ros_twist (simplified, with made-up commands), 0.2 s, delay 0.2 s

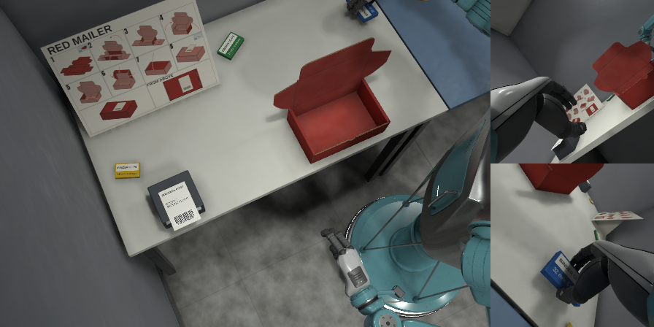R 512 -507 828, 16 -11 -98, 56 83 0, 50, tips 16 14 124, 21 79 125, 4 79 125. L 335 259 930, 64 -45 -62, -51 36 -79, 40, tips 15 -19 124, 21 -74 125, 5 -74 125. Base. Camera 428 557 2122, 14 -31 -94, -91 -42 0

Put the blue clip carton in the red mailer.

right_twist: {linear: {x: 0.000, y: 0.000, z: 0.000}, angular: {x: 0.00, y: 0.00, z: 0.00}}
right_gripper: {position: 0.035}
right_thumb: {thumb_x: 0.000, thumb_y: 0.000, thumb_z: 0.000}
right_index: {index_x: 0.000, index_y: 0.000, index_z: 0.000}
right_middle: {middle_x: 0.000, middle_y: 0.000, middle_z: 0.000}
left_twist: {linear: {x: 0.000, y: 0.000, z: 0.000}, angular: {x: 0.00, y: 0.00, z: 0.00}}
left_gripper: {position: 0.040}
left_thumb: {thumb_x: 0.000, thumb_y: 0.000, thumb_z: 0.000}
left_index: {index_x: 0.000, index_y: 0.000, index_z: 0.000}
left_middle: {middle_x: 0.000, middle_y: 0.000, middle_z: 0.000}
cmd_vel: {linear: {x: 0.000, y: 0.000}, angular: {z: 0.00}}
